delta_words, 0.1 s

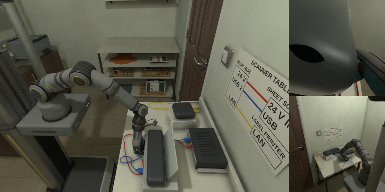R -39 698 475, 12 99 2, -39 7 -92, 9, tips 13 27 105, 21 48 107, 6 49 106. Base. Camera 1494, -1 59 81, 100 2 0

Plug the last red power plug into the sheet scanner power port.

R down 1 tipaway 0 close 9t501517495i497491497m499491497
